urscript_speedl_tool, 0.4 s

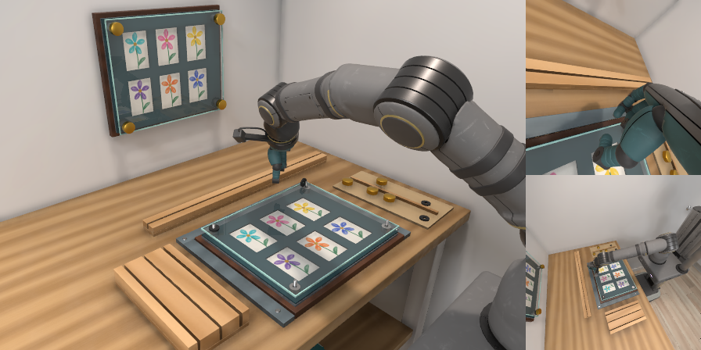R 41 435 836, 1 100 -8, 15 8 99, 16, tips 14 19 90, 14 60 91, 5 36 62. Base. Camera 511, 1 45 89, 100 -2 0

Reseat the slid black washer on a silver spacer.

speedl(in_tool([-0.089, 0.101, 0.014, -0.13, 0.06, 0.75]), a=5)
rq_move(202)
set_thumb([0.000, 0.000, 0.000])
set_index([0.000, 0.000, 0.000])
set_middle([0.000, 0.000, 0.000])
set_base([0.000, 0.000, 0.000])
